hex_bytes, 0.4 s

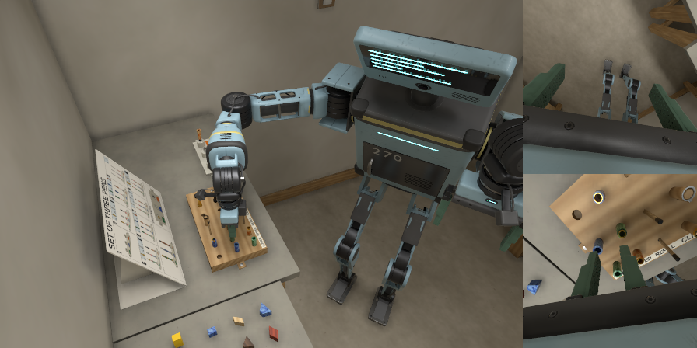R -105 876 695, 0 100 0, -1 0 100, 27. L 395 576 444, 0 100 0, -85 0 53, 110. Base. Camera 988, -1 68 73, 100 2 0

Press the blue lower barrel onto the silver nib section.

7B671F9108047F1802C24800800800800800800000800800800
